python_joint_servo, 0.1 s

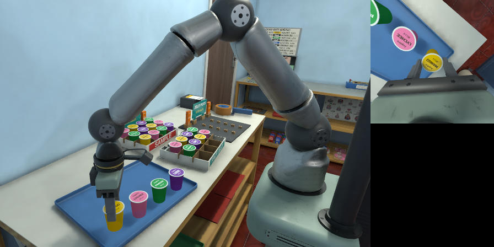R joints -39 37 5 99 -5 44 11, 432 369 841, 0 0 -100, -59 81 0, 53. Torso joints 468. Base. Camera 49 720 1262, 44 -83 -35, -87 -48 4
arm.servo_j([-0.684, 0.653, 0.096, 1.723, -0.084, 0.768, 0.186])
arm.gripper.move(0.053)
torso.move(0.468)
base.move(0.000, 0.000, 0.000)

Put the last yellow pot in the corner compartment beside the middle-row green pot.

arm.servo_j([-0.667, 0.574, 0.104, 1.728, -0.076, 0.841, 0.170])
arm.gripper.move(0.040)
